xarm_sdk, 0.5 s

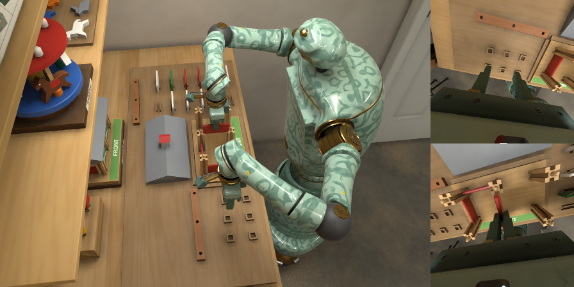R 445 22 166, 0 -1 -100, -1 -100 1, 7. L 442 338 205, 1 0 -100, -1 -100 0, 46. Base. Camera 540 874 1193, -7 -60 -80, -99 11 0
right.set_servo_cartesian([445.1, 22.4, 166.5, 179.3, -0.2, -0.3])
right.set_gripper_position(52)
left.set_servo_cartesian([441.6, 338.4, 204.6, -179.8, -0.4, -0.4])
left.set_gripper_position(359)
base.move(0.0, 0.0, 0.0)

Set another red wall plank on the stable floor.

right.set_servo_cartesian([445.8, 22.5, 147.3, 179.3, -0.2, -0.3])
right.set_gripper_position(0)
left.set_servo_cartesian([441.6, 338.3, 204.7, -179.8, -0.4, -0.3])
